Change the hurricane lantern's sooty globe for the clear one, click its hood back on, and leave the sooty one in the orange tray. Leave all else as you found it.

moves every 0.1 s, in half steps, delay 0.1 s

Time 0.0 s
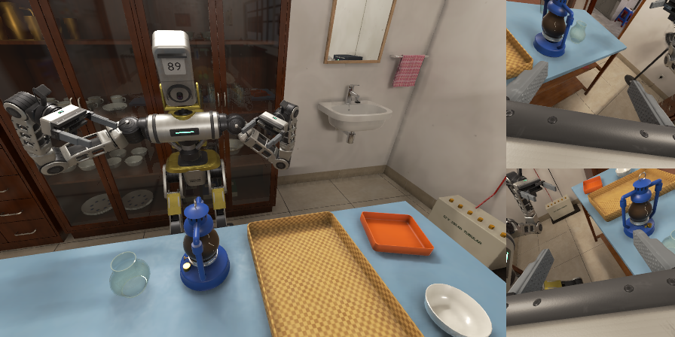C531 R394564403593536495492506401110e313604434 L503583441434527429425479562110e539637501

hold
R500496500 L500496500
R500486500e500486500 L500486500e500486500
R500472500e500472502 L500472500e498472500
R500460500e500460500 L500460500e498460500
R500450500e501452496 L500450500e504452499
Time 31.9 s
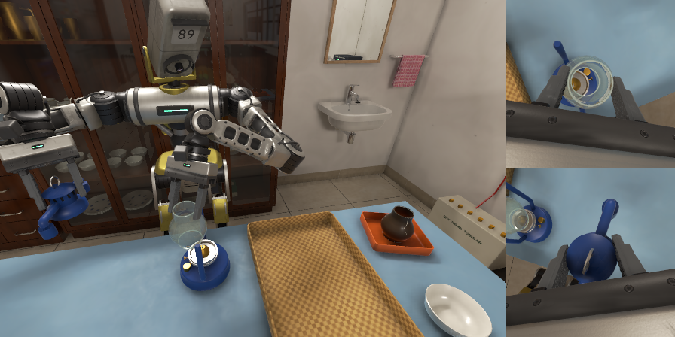C531 R405576339532587462423500436057e328561385 L464592349483586452406500533057e529581403

R548498449 L513530502
R547498450 L500518500
R542498454
R532498467
R520498480
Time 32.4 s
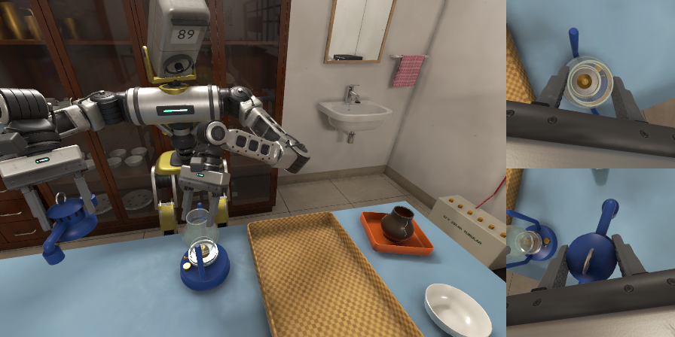C531 R418576326532587462423500436057e342561374 L468599350483586452405500532057e534584408

R509500492
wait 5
R500498500
hold
hold
R499498502
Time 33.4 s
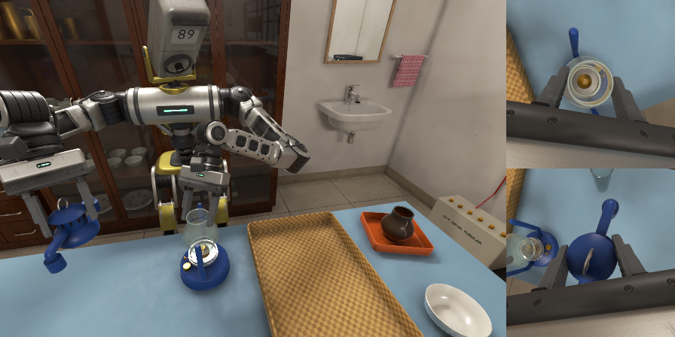C531 R421576323532586461423500436057e345561372 L468599350483586452405500532057e534584408

hold
L500500500
L500508500
L501518498
L501526498
L500528500
L499524502
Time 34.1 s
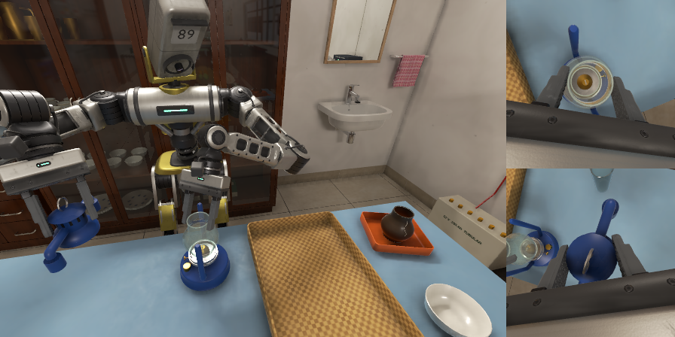C531 R420576323532586461423500436057e345561372 L468602349483586452405500533057e534585409

L500518500
L500510500
hold
hold
R501500498500500500490 L500504500502500501516
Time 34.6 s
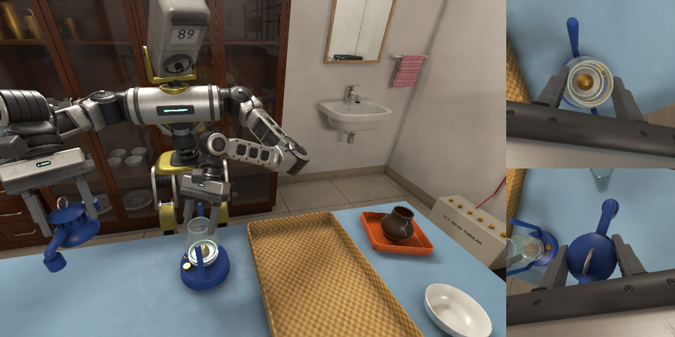C531 R420576323532586461423500436057e345561372 L468606350484586451405500532057e534587410

hold
hold
L502500501500500500500
L500494503
L502484504
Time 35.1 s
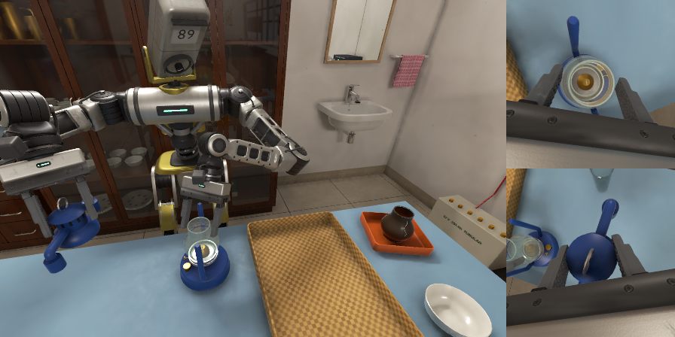C531 R421576323532586461423500436056e345561372 L468606350483586452405500532073e534587411

R505500504 L502466507
R511500508 L508444513
R528502516 L522436527497500500500
R546504525 L552444541493500502500
R565504533 L573462552492502504500
